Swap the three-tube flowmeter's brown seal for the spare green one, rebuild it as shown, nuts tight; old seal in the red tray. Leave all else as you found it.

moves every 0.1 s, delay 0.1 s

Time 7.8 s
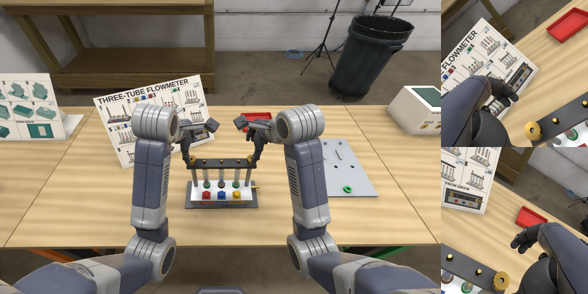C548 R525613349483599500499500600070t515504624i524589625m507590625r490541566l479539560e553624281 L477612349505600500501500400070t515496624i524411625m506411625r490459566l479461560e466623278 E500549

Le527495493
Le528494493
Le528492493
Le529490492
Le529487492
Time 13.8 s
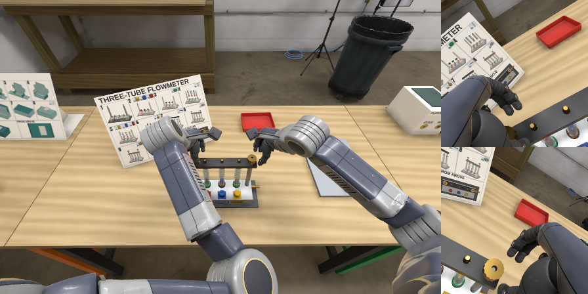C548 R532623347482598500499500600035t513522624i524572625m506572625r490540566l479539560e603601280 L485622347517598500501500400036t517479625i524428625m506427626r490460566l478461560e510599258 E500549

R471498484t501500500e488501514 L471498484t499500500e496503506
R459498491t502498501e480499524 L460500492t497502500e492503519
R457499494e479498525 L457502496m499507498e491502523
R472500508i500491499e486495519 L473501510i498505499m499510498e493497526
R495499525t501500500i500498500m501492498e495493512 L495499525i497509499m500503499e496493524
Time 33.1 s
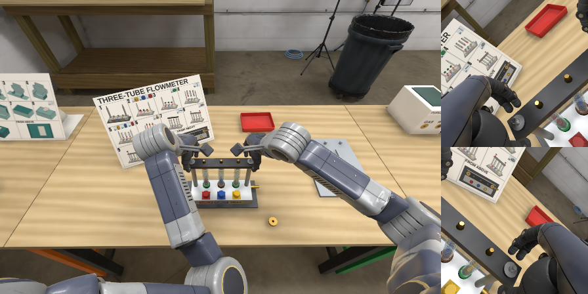C548 R526627349496600500482500598045t515517625i524577626m506577625r490540566l478539559e598601287 L477627348503600500483500401045t515483624i524423625m507423625r490460566l478461559e499611262 E500549

R499500498500499500500t500506500m500495500 Lt500495500i500505500
Rt500506500i500494500m500495500 Li500505500m500505500
R499499499t500501500i500494500m500495500 L499499499500501500500t500499500i500505500m500505500
Ri500494500m500495500 Lt500502500i500505500m500505500
Ri500499500m500495500 Li500505500m500505500
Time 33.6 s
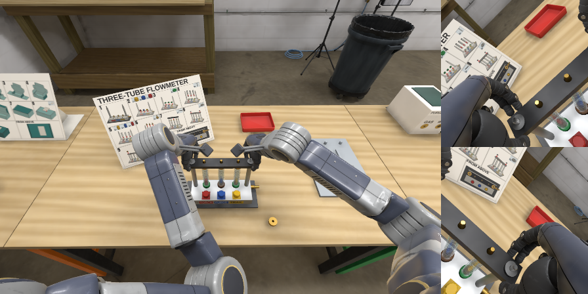C548 R526627348496600499481500598034t515521625i524570626m506569625r490540566l478539559e598601287 L477627348503600500482500402035t515480624i524430626m507431625r490460566l478461559e499611263 E500549

Rm500495500 Li499500500m500505500
Rt500501499m500495499 L499500499500499500500m500505500
Rt500504499i500497499m500499499 Lm500506500
R500499499500501500500t501511498i500494499m500497499r500500499 L499500499500499499500t501495499i500503499m499502499
Rt501517496i499491498m500494497r500500497l501501498 Lt501488498i500507498m499504497r500500498l501500498
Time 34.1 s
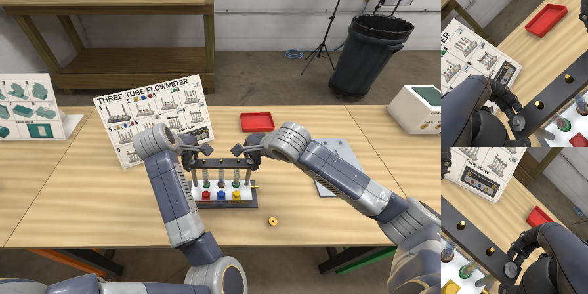C548 R526627348496600499481500598031t515521624i524569625m506566625r490540566l478539559e598601287 L477627348504600499484500401033t515482624i523431625m507436626r490460566l478461559e499611263 E500549

R499499499t501520496i499490498m500491497 L499499498500500500500t501482496i499509498m499507496r500500497
Rr500500497l501501497 Lt501485497i499507499m500507497l501500497
Rr500500497 Lt500488498i499506499m500505498r500500497
Rl500500498 Lr500500497l501500498
R499499498r500500497l500500498 Lt500489498l500500498
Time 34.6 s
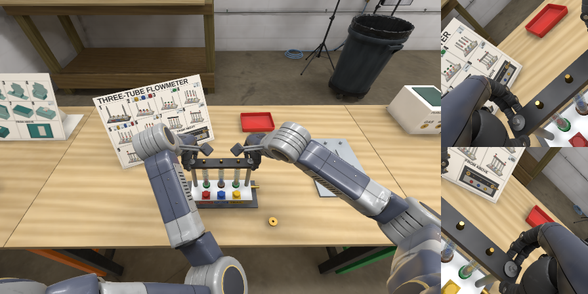C548 R526627348496600499482500598029t515522625i524568626m507566625r490540561l479540555e598601287 L477627348504600499484500401030t515479624i523433625m506436625r491460561l479461556e499611263 E500549

L500498498r499500497l500500498
Rr500501497l500501498
Lr500499497l500499498
Rr499501498l500501498 Lt500487498m500506498r500499498l500499498
Lt501485497i500508498m500507497r500499498
Lt501483497m500508497r500499499l500499499
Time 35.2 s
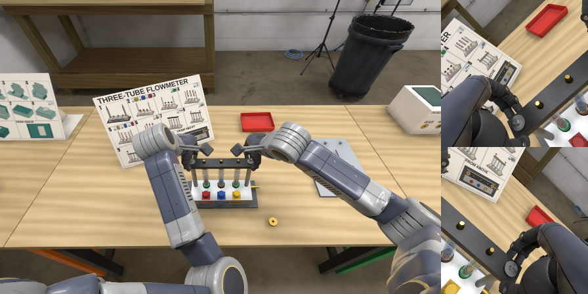C548 R526627348496600499482500598029t515522625i524568626m507566625r490541557l478541552e598601286 L477627348504600499484500401030t515479624i524433625m506435625r490459557l479460552e499611262 E500549

R499498498r500501499l500501499 L500498499t501484497l500499499
R499495498 L500496499i499509498r500499499
R499492499 L500493499r499499499l500499499
R498490499 L499490499
R498487499 L499487498
R498484498 L499484498
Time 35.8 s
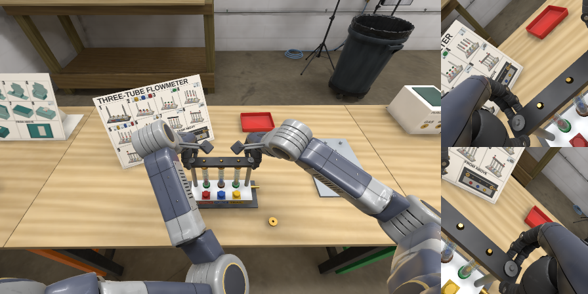C548 R526624348496600499482500598029t515522625i524568626m507565625r490542556l478542551e598599288 L477624348504600499484500401030t515479624i524433625m507436625r490458556l478458551e500609264 E500549

R499482498 L500483499
R499483490e502491505 L500484490e506492502
R499488474e505496498 L500487474e506499489
R499493459e506504490 L500492459e502508476
R499499450e506509485 L500498449e497515465
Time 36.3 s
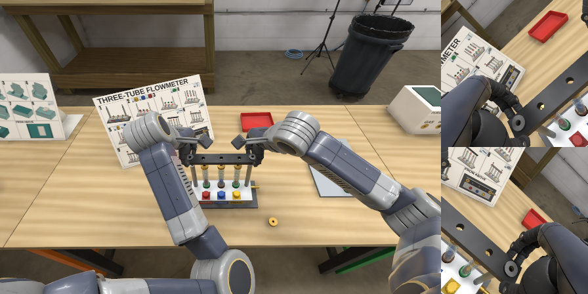C548 R526617341496600500482500598029t515522625i524568626m507565625r490542556l478542551e600597287 L477616341504600500484500401030t515479624i524433625m507436625r490458556l478458551e502608260 E500549

R500510450e506514479 L501510450e489521455
R500525457e506520471 L501526456e477527447
R499538468e506521465 L500539468e467528444
R498547481e506517464 L499547481e463522449
R498548489e506512468 L499547491e490499457
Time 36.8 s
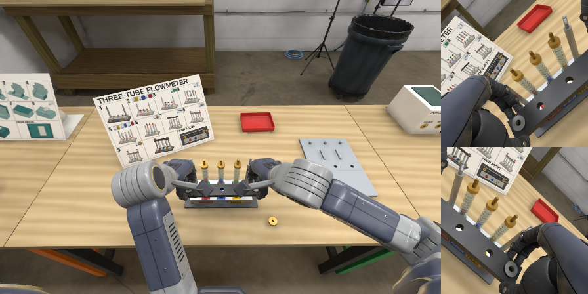C548 R526629320496600500482499598029t515522625i524568626m507565625r490542556l478542551e604607272 L478628320504600500484500401030t515479624i524433625m507436625r490458556l478458551e488621233 E500549

R498545491e505507474 L499544494e532468469
R499543492 L500544493e546455481
R500546492 L501547491e535462490
R500548492 L500549491e522474495
R499542494 L499544493e515483502
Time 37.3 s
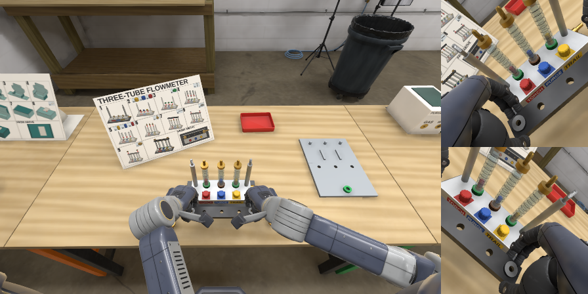C548 R526655316496600499482500598029t515522625i524568626m507565625r490542556l478542551e606610260 L477655316504600499484500401030t515479624i524433625m507436625r490458556l478458551e503605223 E500549

R498534495 L499535495t499483497m500507498r500499500e512488508
R499523497 L499524498e509493508
R500514499 L500514499e505497506
R499506499 L500506499e502498503
Le501499501
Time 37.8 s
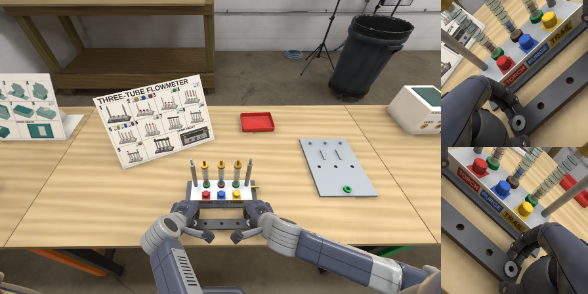C548 R526670315496600500482500598029t515522625i524568626m507565625r490542556l478542551e605611257 L478669315504600499484500401030t515479625i524433625m507436626r490457556l478458551e508601226 E500549

hold
hold
R499500499500499499500t501514497i499493498m499494498r500501500 Lt500487497i499506498m499505498
Rt500505499i500498499m500498499 L500499499500501500500t500496499i500502499m500502499e503497504
R499499500t500499500i500501500m500501500r500499500 Lt500501500i500499500m500499500e504496505
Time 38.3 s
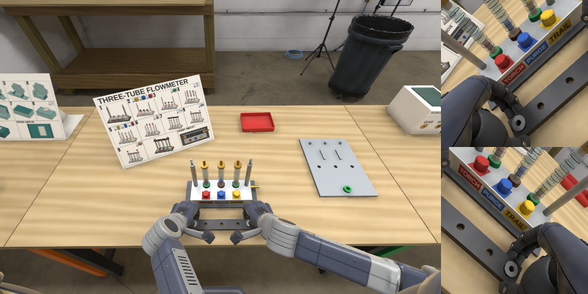C548 R526670315497600499481500598030t515522625i524569625m506566625r490543556l478542551e605611258 L478669315503600499483500401031t515480625i523433625m506436626r490457556l478458551e508601227 E500549

R499497500t500498500i500502500m500502500r500499500 L500496499500500500500t500502500i500498500m500498500
R500486499t500497500i500503500m500503500 L500484500t500503500i500497500m500496500
R500474499501498499500t500496500i500504500m500504500 L500470501t500504500i500496500m500496500
R501472500504494496500t500497500i500505500m500508500r500500503l501498502 L505461503501502500500t500502500i500494500m500491500r500502504l501502504
R502476501506489493500t500499500r500499504l500499503 L510456507501504500500t500499500r500501503l500501503
